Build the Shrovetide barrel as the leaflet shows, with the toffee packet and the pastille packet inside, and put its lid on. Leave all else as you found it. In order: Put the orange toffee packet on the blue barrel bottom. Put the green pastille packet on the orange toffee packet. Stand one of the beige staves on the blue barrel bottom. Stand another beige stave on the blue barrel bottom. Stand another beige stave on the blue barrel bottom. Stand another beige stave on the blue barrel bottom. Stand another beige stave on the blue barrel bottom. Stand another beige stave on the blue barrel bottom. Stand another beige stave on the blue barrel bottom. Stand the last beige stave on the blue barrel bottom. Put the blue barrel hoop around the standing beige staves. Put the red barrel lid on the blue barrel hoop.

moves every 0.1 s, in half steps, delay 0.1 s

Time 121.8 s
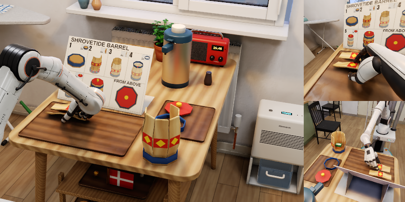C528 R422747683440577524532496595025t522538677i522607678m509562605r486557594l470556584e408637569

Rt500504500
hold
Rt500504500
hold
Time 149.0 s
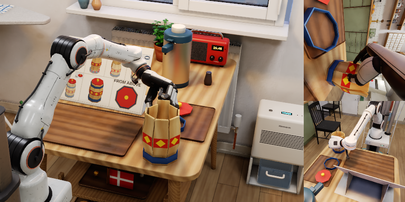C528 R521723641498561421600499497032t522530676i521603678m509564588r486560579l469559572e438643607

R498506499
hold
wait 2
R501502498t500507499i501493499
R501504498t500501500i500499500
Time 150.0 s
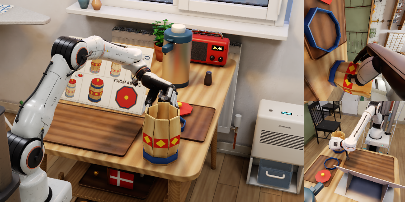C528 R521725642498561421600499497035t521528677i521604678m509564588r485560580l469559572e439645608

R507486554521502496500i500502500m500499505r500498503l500499502
R512492558537504492500i500502500m500499508r500497509l501497508
R514496555547508491500m500499508r500499507l500499506
R516500547552510492500m500500509r500499504l501499503
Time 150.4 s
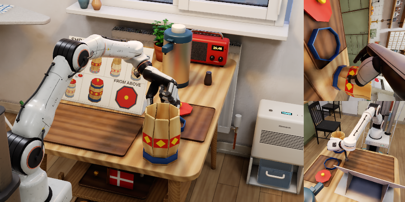C528 R523724655499575433600496495038t521525677i521607678m509563595r485558585l469557577e439645609

R519504542555510491500m500500508r500500503l501498504
R518504539556510492500m500499507l501498504
R518506539555512494500r500501504l501498504
R519506537554514495500r500500503l501500503
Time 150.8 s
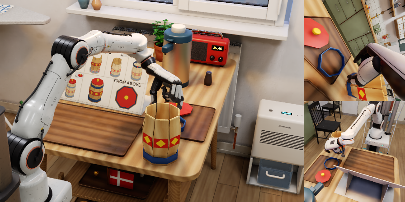C528 R527726666500594466599495485038t521525677i521607678m509562604r486558590l469555582e439640603

R517514534550512495500r500500503
R514520527543510495500
R507532516527508498500m499500501r500499502
R502536504
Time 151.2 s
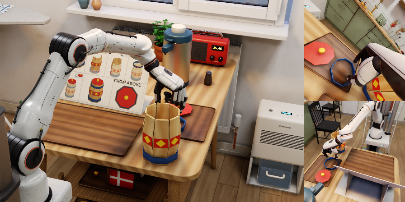C528 R531730675501600497597499476038t521525677i521607678m509562605r486558593l470555584e439637599

R498526499m500500501
hold
hold
hold
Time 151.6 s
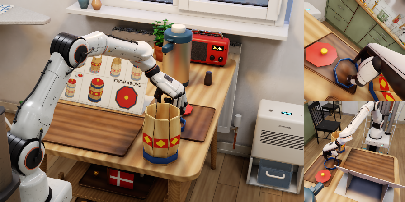C528 R531735676501600500597499475038t521525677i521607678m509562606r486557594l470555584e440637599

hold
Rt500496501i501506502m499500506
Rt500484502i503515502m498502527
Rt500470501i508532501m497531559
Rt501467498i510532498m498578563
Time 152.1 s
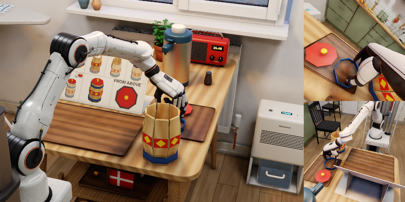C528 R531735676501600500597499475064t521509679i525625681m507565636r486557594l470555584e440637599

Rt501475497i506520498m501575542
Ri505510497m502550512
Rm503523500
hold
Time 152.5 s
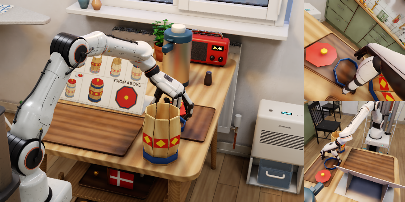C528 R531735676501600500597499475136t522485675i533647677m508642678r486557594l470555584e440637599

hold
hold
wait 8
R497514498
R496530500501498498500
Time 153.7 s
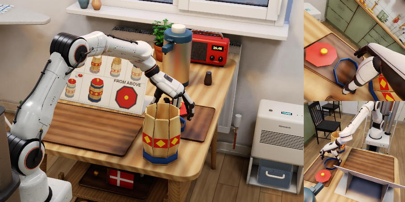C528 R531735676501600500597499475136t522485675i533649677m509649678r486557594l470555584e440638600

R495538501
R497532501
R498524499
R499518497
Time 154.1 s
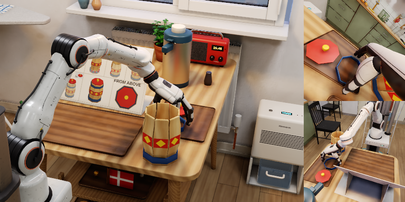C528 R530743676501600500597499476136t522485675i533649677m509649678r486557594l470555584e441639601

R498512499
R498506499
R498502499
hold
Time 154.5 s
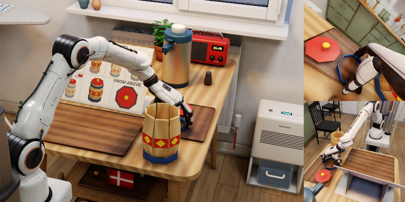C528 R530746676501600500597499476136t522485675i533649677m509649678r486557594l470555584e441640602

hold
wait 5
Rt499509501i500491501m500495500
hold
Ri500492501m500494500
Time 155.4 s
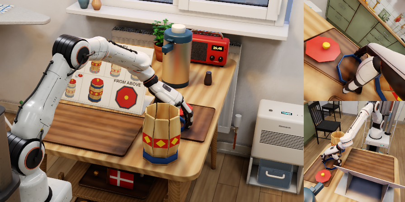C528 R530746676501600500597499476131t521491676i533642678m509645678r486557594l470555584e441640602

Rt500501500i500499500m500494500
Rm500494500
Rm500494501
Rt500507502i500496501m500499501r500500499
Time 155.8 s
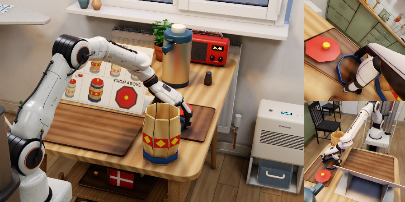C528 R530746676501600500597499476130t521490676i534641678m509640678r486557594l470555584e441640602

Rt500515503i500493502m500496501r500501496l500501497
Rt500522503i500490502m500493500r500500496l501500496
Rt500522503i499489502m500491500r500500496l501501496
Rr500500496l501501496
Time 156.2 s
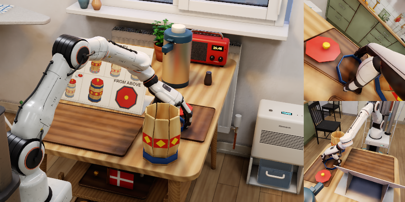C528 R530746676501600500597499476126t521493677i534640678m509641678r486557590l470555581e441640602

Rt500520502r500500496
Rr500501496l501501497
Rr500501496l500501497
hold
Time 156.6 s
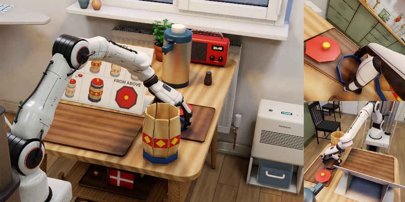C528 R530746676501600500597499476126t521493676i534640678m509641678r486558585l470557577e441640602

R499484497r500501496l500501497
R499460497
R499432497501504498500
R498414492499508497500r499502498l500501498
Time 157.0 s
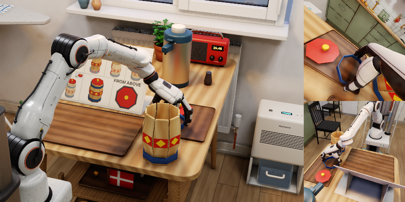C528 R530738676502600501597498475126t521493676i534640678m509641678r486559582l470558574e440638600

R497402486499510495500
R497398482500512493500
R496394479500512493500r500502499
R496396476500512493500
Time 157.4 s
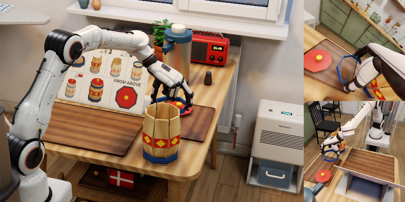C528 R530717672507600501594494467126t521493676i534640678m509641678r486560580l469559572e435632595

R494398471500514493500
R490404462499516495500
R488412446498520496500
R486426431498522499500
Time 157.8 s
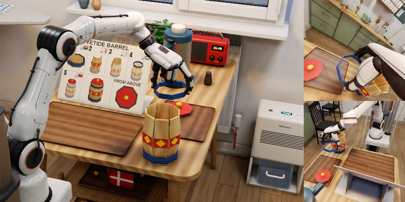C528 R529696664512599500589489455126t521493676i534640678m509641678r486562580l469559572e431628589

R483446415496526502500
R481466404493528503500
R478480400492528505500
R479490396491530506500
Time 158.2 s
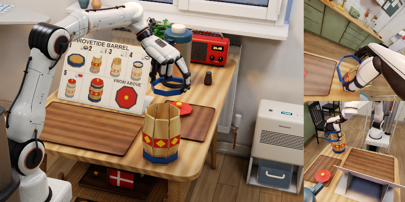C528 R525687645510599496579489439126t521493676i534640678m509641678r486562580l469559572e427623580

R479494399491530506500
R479498408491526506500
R482508429494520506500
R490526454495514504500
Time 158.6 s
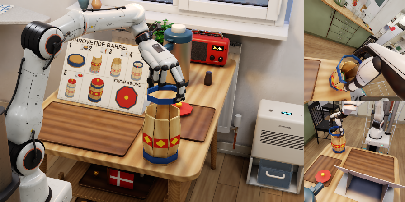C528 R520687626505600492567490426126t521493676i533640678m509641678r486562580l469559572e424620573

R495528478
R497514493
R498502496
hold
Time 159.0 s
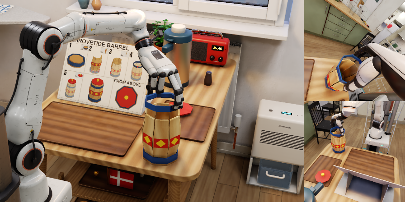C528 R520691623504599490565490424126t521493676i533640678m509641678r486562580l469559572e424620573

hold
hold
R498506499499500497500
R497514501
R497516501499498497500
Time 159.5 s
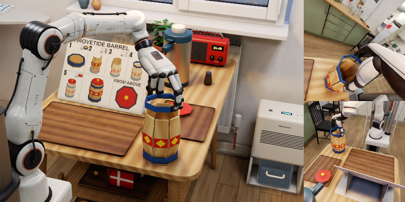C528 R519693623505599489565489424126t521493676i534640678m509641678r486562580l469559572e424620573

R498514499
R499512497
R499510497
R499508497
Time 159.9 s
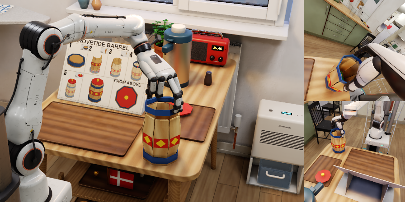C528 R520696623506599489565488425126t521493676i534640678m509641678r486562580l469559572e424620573

R499506497
R499504495
R501502491503500499500
R502500489504500500500
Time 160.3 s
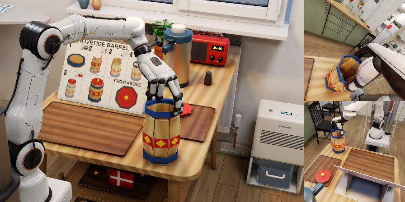C528 R520697622506599490565488425126t521493676i534640678m509641678r486562580l469559572e424620573

R502498489506500501500
R501500491508500502500
R501502494510500503500
R500502496510500503500
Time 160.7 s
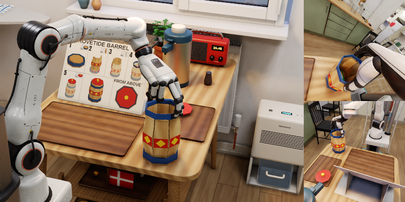C528 R520698621504600496565494425126t521493676i533640678m509641678r486562580l469559572e423619570

R500502496508500502500
R499502497
R498502499
R498504503
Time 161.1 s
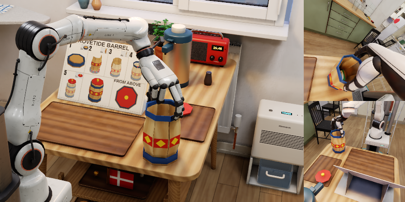C528 R520699621503600499565498424126t521493676i533640678m509641678r486562580l469559572e422619569

R498508503
R497510501
R498510499
hold
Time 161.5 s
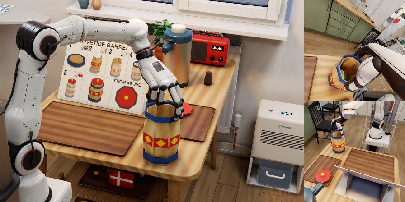C528 R520701621503600499565497424126t521493676i533640678m509641678r486562580l469559572e422619570

hold
hold
R498500499503500499500
R498502499
R498506499t502519503
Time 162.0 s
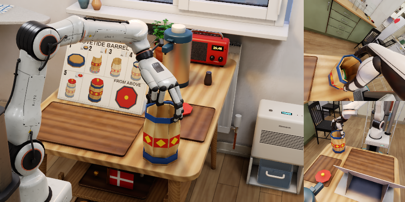C528 R520701622503600500565498424126t521493676i533640678m509641678r486562580l469559572e422619569

R500508500
R500510500
R498510499
R498510499
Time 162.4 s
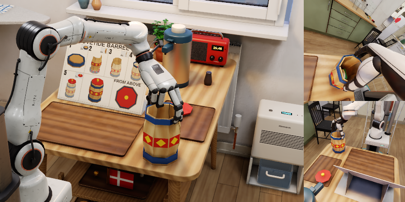C528 R520703622503600500565498424126t522493677i533640678m509641678r486562580l469559572e423619570

R498510499
R499510497
R499510497t500520502
R498510499
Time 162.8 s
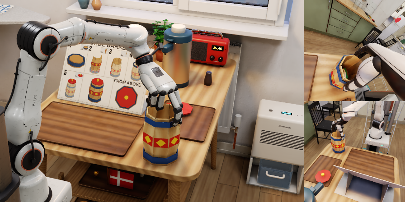C528 R520706622503600500565498424126t522493677i533640678m509641678r486562580l469559572e423619570

R500508500
R500508500
R498508499
R498508499
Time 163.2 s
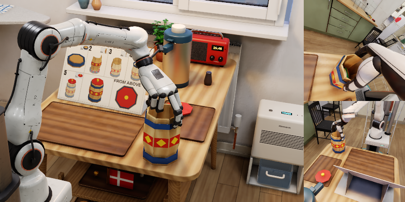C528 R520708622503600500565498424126t521493676i533640678m509640678r486562580l469559572e423619570

R500498500
R498498499
hold
hold
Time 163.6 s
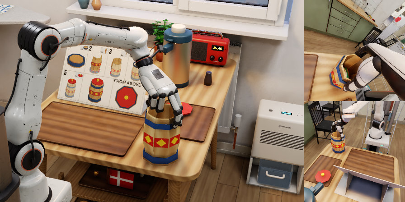C528 R520708622503600500565498424126t521493676i533640678m509640678r486562580l469559572e423619570

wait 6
Rt500517502i500490501m500492500
Rt500507501i500496501m500497500
Rt500499500i500501500m500501500
Ri500502500
Rt500499500i500502500m500502500
Rt500499500i500502500m500502500
Rt500496500i500504500m500505500r500500501l500500501
Rt500493499i500502500m500506500r500500504l500499502
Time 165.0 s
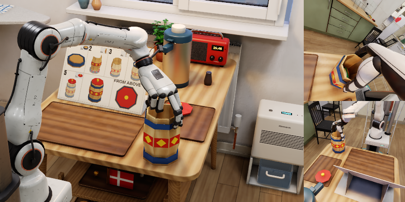C528 R520708622503600500565498424134t521489676i534645678m509644678r486562580l469559572e423619570

Ri500503499r500497508l501497507
Rt501498499i500502499r500495507l501498505
Rr500497508l501498508
Rr500499506
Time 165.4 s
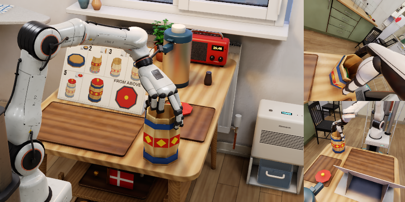C528 R520708622503600500565498424136t522484675i534648677m509649678r486557589l469556579e423619570

Rl501499505
R499496497r500500503
Rl500500502
Rl500500501
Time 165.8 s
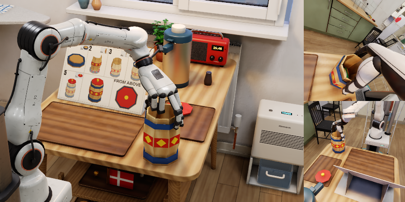C528 R520707622503600500565498424136t522484675i534648677m509649678r486557594l470555584e423619570

R500498500
R500490500
R498480499
R498466499
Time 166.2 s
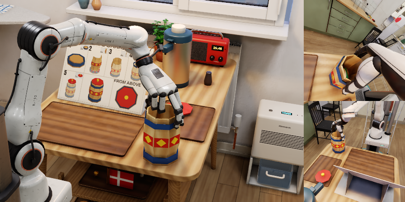C528 R520705622503600500565498424136t522484675i534648677m509649678r486557594l470555584e423619570

R498454499
R498448499
R498446499
R500464500
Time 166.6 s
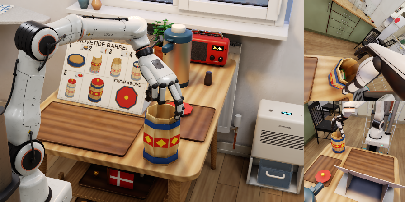C528 R520695622503600500565498424136t522484675i534648677m509649678r486557594l470555584e421618568

R501486498
hold
hold
hold
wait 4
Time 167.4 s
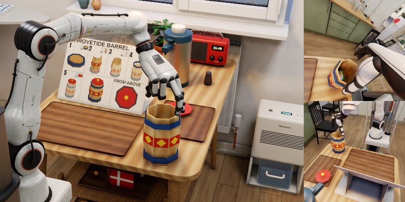C528 R520693622503600500565498424136t522484675i534648677m509649678r486557594l470555584e421618568

R498498499
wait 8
R505488522502488501500t500510502i500492501m500497500
R515478549503474502500t500516502i500487501m500491500
R521480573505462503500t500518502i500485501m500488500
R527490591506454506500t499513500i500487500m500488500
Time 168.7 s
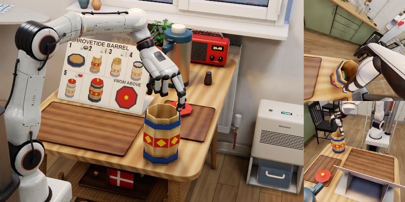C528 R522690629502600502575500433123t522496677i534637678m509643678r486557594l470555584e423619571

R530504602506450506500t499511500i500487500m500488500
R529518604504452505500t500512500i500488500m500488500
R527530603504454505500t500513500i500487500m500488500
R525536602503454502500t500511500i500488500m500488500
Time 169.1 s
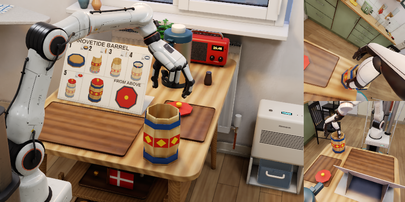C528 R528693651495600502593506464091t521512677i534621678m509627678r486557594l470555584e431624580

R526542600504456500500t500509500i500488500m500488500
R525544597504458500500t500509500i500488500m500488500
R527548595505460499500t500508500i500488500m500488500
R524550596505462496500t500509500i500495500m500488500
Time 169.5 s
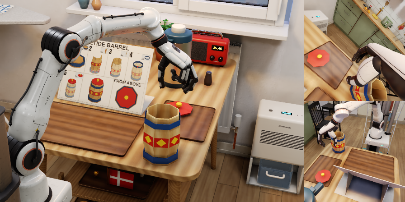C528 R534702672492600500600508496064t521524677i534606678m509612678r486557594l470555584e439632591

R524552596505462496500t500509500i500495500m500488500
R525552594506462494500t500501500i500498500m500499500r500500499
R524554592507464492500t501506498i500493499m500498499r500500497l501501498
R521556590506466490500t500502500i500499500m500498500r499500500l501500500
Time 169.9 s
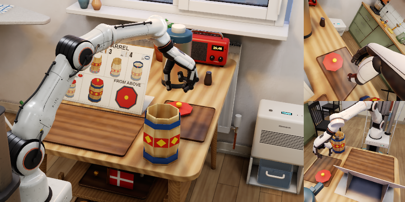C528 R539714693494600498597506524048t521531677i534599678m509602678r486557594l470555584e447644602

R519556581506468490500t500505499i500499500m500495499r499500500
R515556568507474492500t499499501i500502501m500499501r500500502
R509558543506484494500t500502500i500499500m500499500r501500500
R501552517t500499500i500501500r500500501
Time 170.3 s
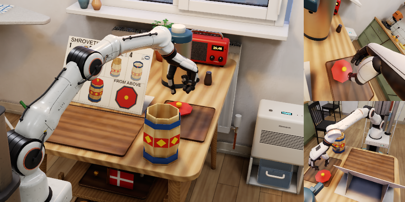C528 R543726709499600499590501544043t521534676i534598678m509599678r486557594l470555584e452655610

R499530502m500499500
Rt500499500i500501500
R498498499
hold
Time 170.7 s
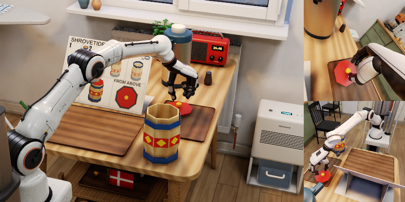C528 R544732710500600500589500545043t521534676i534599678m509599678r486557594l470555585e452655610

hold
hold
R495514497501500498500
R493528496501498498500
